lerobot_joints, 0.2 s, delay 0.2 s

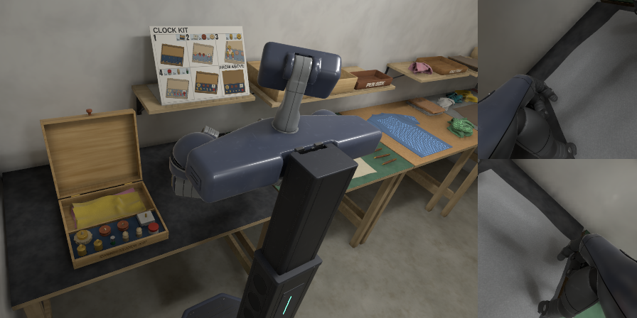R joints 11 37 17 56 11 -60 -35, 633 -338 30, 2 1 -100, 100 9 2, 48, tips 15 4 125, 15 90 126, 7 44 74, -10 40 66, -21 39 60. L joints -34 57 1 22 -20 -45 32, 642 -125 30, 1 0 -100, -98 19 -1, 49, tips 15 -3 124, 15 -90 125, 7 -44 74, -10 -40 66, -21 -39 59. Torso joints 615. Base. Camera -476 520 996, 64 -50 -59, -52 -84 15
{"right_j1.pos": 10.7, "right_j2.pos": 37.3, "right_j3.pos": 17.0, "right_j4.pos": 56.3, "right_j5.pos": 11.0, "right_j6.pos": -60.0, "right_j7.pos": -35.2, "right_grip.pos": 50, "right_thumb_x.pos": 15.0, "right_thumb_y.pos": 3.9, "right_thumb_z.pos": 124.8, "right_index_x.pos": 15.0, "right_index_y.pos": 90.0, "right_index_z.pos": 125.7, "right_middle_x.pos": 6.5, "right_middle_y.pos": 44.1, "right_middle_z.pos": 74.1, "right_ring_x.pos": -10.0, "right_ring_y.pos": 40.1, "right_ring_z.pos": 66.1, "right_little_x.pos": -21.3, "right_little_y.pos": 39.1, "right_little_z.pos": 59.6, "left_j1.pos": -33.7, "left_j2.pos": 56.8, "left_j3.pos": 1.0, "left_j4.pos": 22.4, "left_j5.pos": -19.9, "left_j6.pos": -45.3, "left_j7.pos": 31.8, "left_grip.pos": 51, "left_thumb_x.pos": 14.5, "left_thumb_y.pos": -3.1, "left_thumb_z.pos": 124.2, "left_index_x.pos": 15.3, "left_index_y.pos": -90.0, "left_index_z.pos": 125.4, "left_middle_x.pos": 6.5, "left_middle_y.pos": -43.9, "left_middle_z.pos": 74.4, "left_ring_x.pos": -9.8, "left_ring_y.pos": -40.1, "left_ring_z.pos": 65.7, "left_little_x.pos": -21.2, "left_little_y.pos": -38.6, "left_little_z.pos": 59.4, "t1.pos": 615.1, "forward.pos": 0.0, "left.pos": 0.0, "turn_left.pos": 0.0}

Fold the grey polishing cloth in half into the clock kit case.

{"right_j1.pos": 10.9, "right_j2.pos": 38.1, "right_j3.pos": 16.8, "right_j4.pos": 54.2, "right_j5.pos": 10.3, "right_j6.pos": -59.7, "right_j7.pos": -34.8, "right_grip.pos": 50, "right_thumb_x.pos": 15.0, "right_thumb_y.pos": 4.1, "right_thumb_z.pos": 124.8, "right_index_x.pos": 15.0, "right_index_y.pos": 90.2, "right_index_z.pos": 125.7, "right_middle_x.pos": 6.5, "right_middle_y.pos": 44.0, "right_middle_z.pos": 74.1, "right_ring_x.pos": -10.2, "right_ring_y.pos": 40.1, "right_ring_z.pos": 66.4, "right_little_x.pos": -21.1, "right_little_y.pos": 39.1, "right_little_z.pos": 59.7, "left_j1.pos": -33.6, "left_j2.pos": 57.8, "left_j3.pos": 0.9, "left_j4.pos": 19.6, "left_j5.pos": -20.1, "left_j6.pos": -44.2, "left_j7.pos": 32.3, "left_grip.pos": 51, "left_thumb_x.pos": 14.5, "left_thumb_y.pos": -3.2, "left_thumb_z.pos": 124.2, "left_index_x.pos": 15.5, "left_index_y.pos": -90.7, "left_index_z.pos": 125.5, "left_middle_x.pos": 6.5, "left_middle_y.pos": -43.9, "left_middle_z.pos": 74.5, "left_ring_x.pos": -9.8, "left_ring_y.pos": -40.3, "left_ring_z.pos": 65.7, "left_little_x.pos": -20.6, "left_little_y.pos": -38.8, "left_little_z.pos": 58.9, "t1.pos": 615.1, "forward.pos": 0.0, "left.pos": 0.0, "turn_left.pos": 0.0}
